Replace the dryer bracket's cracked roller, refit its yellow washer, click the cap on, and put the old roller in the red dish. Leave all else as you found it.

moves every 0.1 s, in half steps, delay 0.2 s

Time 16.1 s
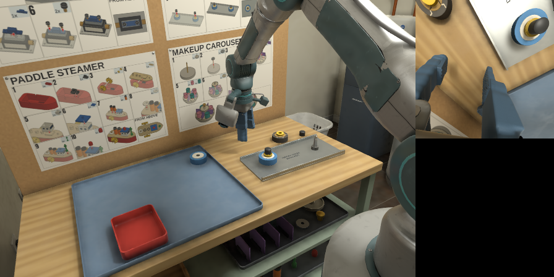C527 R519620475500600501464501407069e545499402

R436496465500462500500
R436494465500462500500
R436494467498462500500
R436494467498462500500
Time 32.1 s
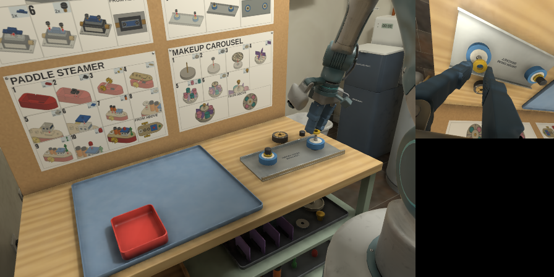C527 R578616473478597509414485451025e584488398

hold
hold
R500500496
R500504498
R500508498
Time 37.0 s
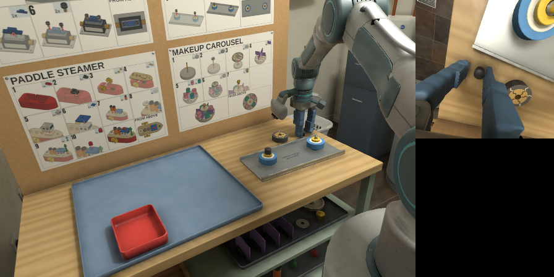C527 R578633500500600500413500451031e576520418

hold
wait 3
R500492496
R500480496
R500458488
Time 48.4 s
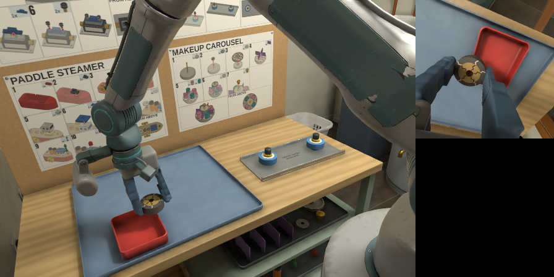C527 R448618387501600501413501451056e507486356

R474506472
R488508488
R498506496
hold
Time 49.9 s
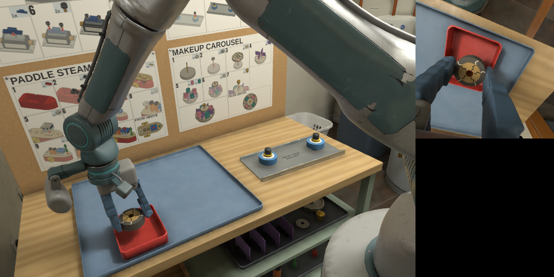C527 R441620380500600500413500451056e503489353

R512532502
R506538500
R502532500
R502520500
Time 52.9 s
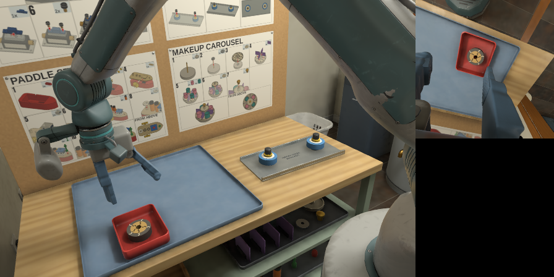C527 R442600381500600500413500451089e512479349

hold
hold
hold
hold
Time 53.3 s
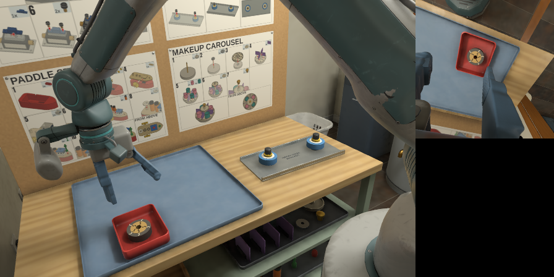C527 R442600381500600500413500451089e512479349

hold
hold
hold
hold
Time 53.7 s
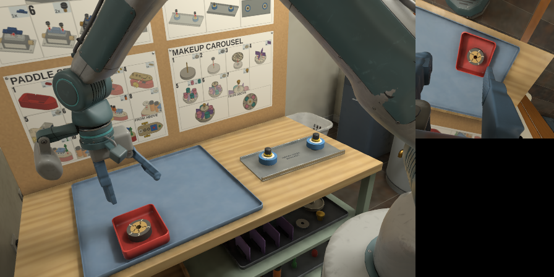C527 R442600381500600500413500451089e512479349

done
